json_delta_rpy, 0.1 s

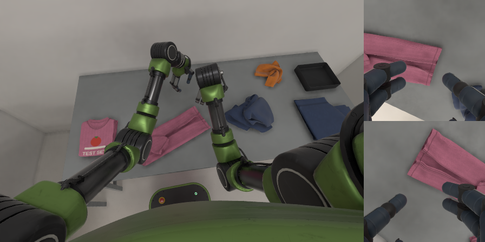R 527 -192 242, 7 6 -100, -84 54 -2, 44, tips 0 -31 145, 12 30 147, -12 30 147. L 606 -114 242, -7 -6 -100, 49 -87 2, 45, tips 0 32 145, 12 -31 147, -12 -31 147. Base. Camera 93 -13 902, 44 -8 -90, -18 -98 0

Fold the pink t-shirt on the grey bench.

{"right": {"position": {"x": 0.3, "y": -0.2, "z": -0.2}}, "left": {"position": {"x": 0.3, "y": -0.2, "z": -0.2}}, "base": {"forward": -0.5, "left": 29.4, "turn_left": -2.9}}
